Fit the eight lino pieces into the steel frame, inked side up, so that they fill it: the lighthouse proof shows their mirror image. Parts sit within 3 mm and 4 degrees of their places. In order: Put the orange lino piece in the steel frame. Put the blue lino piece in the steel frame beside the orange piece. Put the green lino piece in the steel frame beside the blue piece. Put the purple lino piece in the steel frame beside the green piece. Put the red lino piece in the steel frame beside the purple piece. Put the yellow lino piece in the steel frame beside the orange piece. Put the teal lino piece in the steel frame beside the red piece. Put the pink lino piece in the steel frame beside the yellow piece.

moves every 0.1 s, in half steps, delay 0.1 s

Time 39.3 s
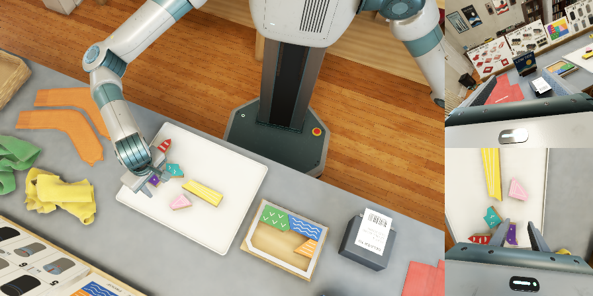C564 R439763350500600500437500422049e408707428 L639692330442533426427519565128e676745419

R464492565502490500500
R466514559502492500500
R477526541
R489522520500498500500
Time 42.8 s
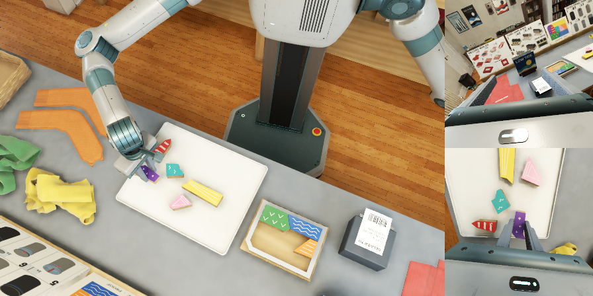C564 R434762360500600498445499417030e401704440 L639692330442533426427519565128e676745419

R563458468458464499500
R567464466450462498500
R567472468446462498500
R565474468444462498500
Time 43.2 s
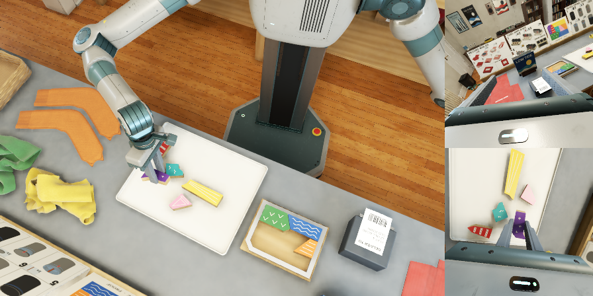C564 R444755355503597477462479410030e400704443 L639692330442533426427519565128e676745419

R565480468444462498500
R565482466442464498500
R567484464442464498500
R569484464442464500500
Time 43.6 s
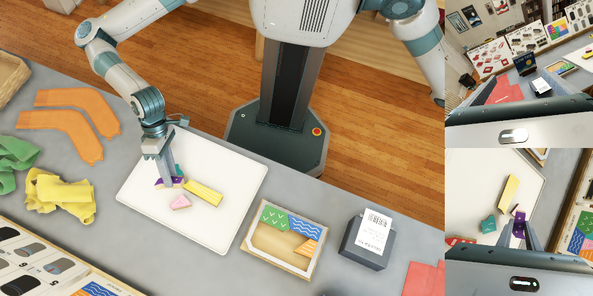C564 R455751349512584448482450415030e399707452 L639692330442533426427519565128e676745419

R577484459444462504500
R586486455450458508500
R600490448465454517500
R606494442483452527500
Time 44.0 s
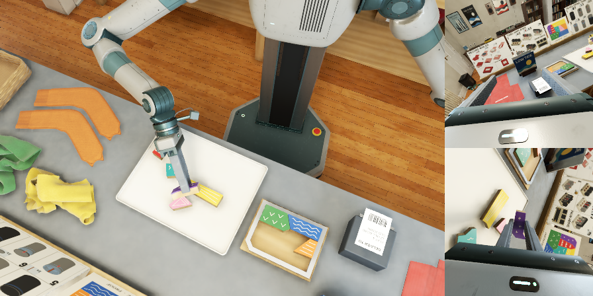C564 R469749342525564427501425434030e401714458 L639692330442533426427519565128e676745419

R604500442505452534500
R594502449521456539500
R583502457533460541500
R573504463538464543500
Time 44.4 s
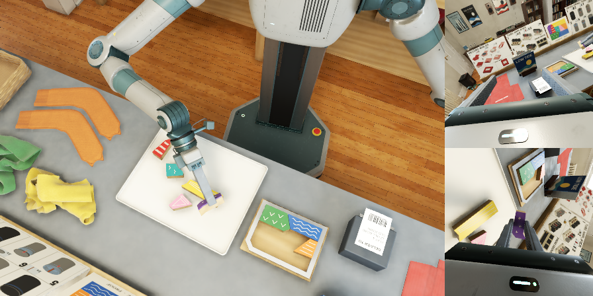C564 R486749331534567434532426441030e407715438 L639692330442533426427519565128e676745419

R567504468540466543500
R563508470541466541500
R563508470541464541500
R563512468541464539500
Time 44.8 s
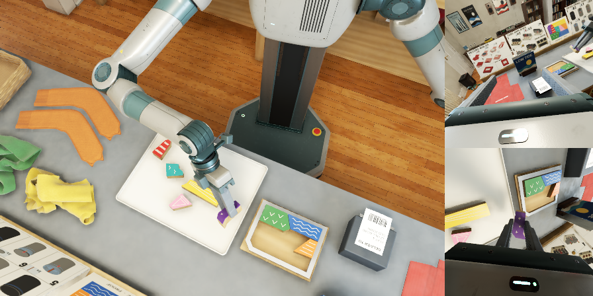C564 R499750325526587459561452437030e420705410 L639692330442533425427519565128e676745419

R565516466539462539500
R565522466539462537500
R563528468533462531500
R557532472525466523500
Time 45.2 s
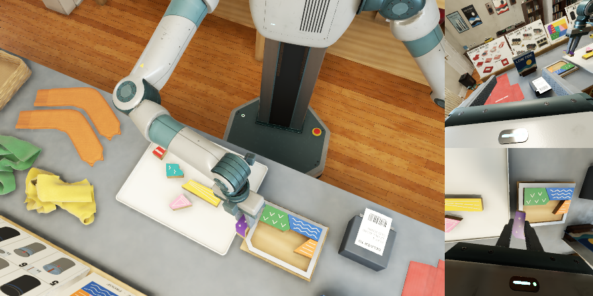C564 R510754318511599487582484446030e442695387 L639692330442533425427519565128e676745419

R541536481515474515500
R526536487506484508500
R510524496
R502512500
